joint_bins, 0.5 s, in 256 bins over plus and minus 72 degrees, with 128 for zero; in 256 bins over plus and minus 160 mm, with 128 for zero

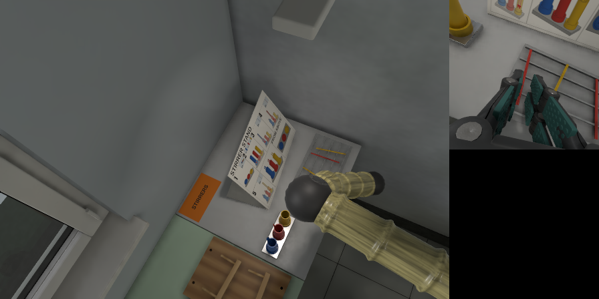R joints 95 2 -39 115 -40 74 30, 591 -517 66, 63 10 -77, 16 -99 0, 15. Torso joints 803. Base. Camera 528 32 1467, 33 -34 -88, -86 -49 -13

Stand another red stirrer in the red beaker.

124 129 130 123 130 126 128 34 128 128 128 128
